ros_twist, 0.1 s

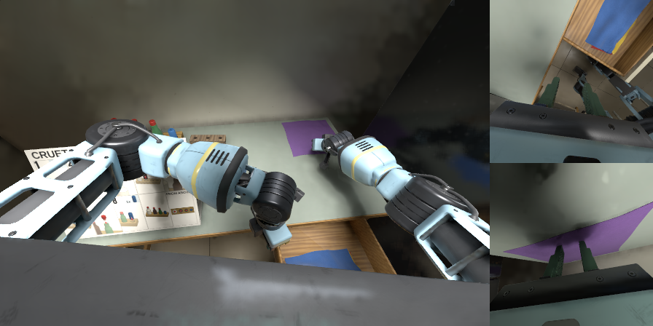R 744 -278 824, 67 0 -74, 0 100 0, 30. L 297 -36 904, -1 -1 -100, -88 -47 1, 45. Base. Head 5 50. Camera 129 7 1406, 64 6 -77, 9 -100 0

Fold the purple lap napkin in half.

right_twist: {linear: {x: 0.000, y: 0.000, z: -0.015}, angular: {x: 0.00, y: 0.00, z: 0.00}}
right_gripper: {position: 0.030}
left_twist: {linear: {x: 0.000, y: 0.000, z: 0.000}, angular: {x: 0.00, y: 0.00, z: 0.00}}
left_gripper: {position: 0.045}
cmd_vel: {linear: {x: 0.000, y: 0.000}, angular: {z: 0.00}}
head: {pan: 0.00, tilt: 0.00}
